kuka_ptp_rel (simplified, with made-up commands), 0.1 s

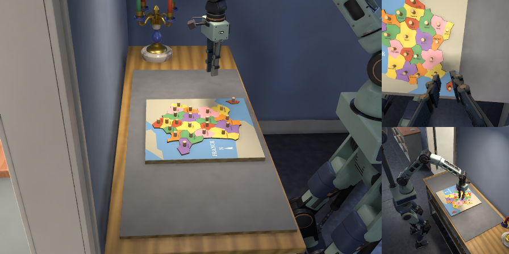R joints 36 38 -3 84 2 58 -59, 479 -343 985, 0 0 -100, 34 -94 0, 25. Torso joints 385. Base. Camera 681 1034 1650, -8 -83 -55, -100 8 3

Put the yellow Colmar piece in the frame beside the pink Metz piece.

END
